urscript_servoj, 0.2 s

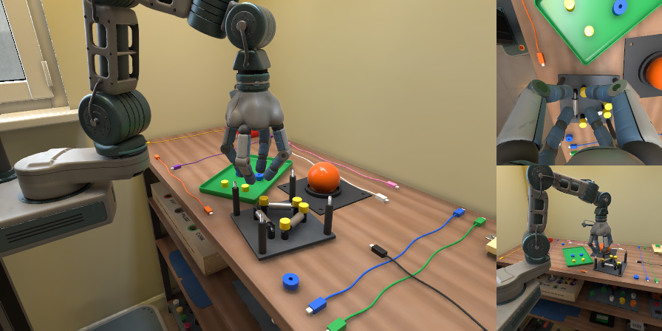R joints 27 27 4 113 1 63 2, 402 -337 107, 0 -1 -100, 56 -83 1, 34, tips 0 -27 157, 27 0 157, 0 26 157, -26 0 157. Torso joints 573. Base. Camera 95 -787 345, 50 78 -38, 83 -55 -3
servoj([0.4643, 0.4654, 0.0629, 1.9700, 0.0108, 1.1037, 0.0380])
rq_move(201)
set_thumb([0.000, -0.027, 0.157])
set_index([0.027, 0.000, 0.157])
set_middle([0.000, 0.026, 0.157])
set_ring([-0.026, 0.000, 0.157])
set_torso([0.573])
set_base([0.000, 0.000, 0.0000])

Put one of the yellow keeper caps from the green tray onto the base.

servoj([0.4579, 0.4681, 0.0713, 1.9920, 0.0059, 1.0752, 0.0456])
set_thumb([0.000, -0.026, 0.157])
set_index([0.026, 0.000, 0.157])
set_base([0.000, 0.000, -0.0001])
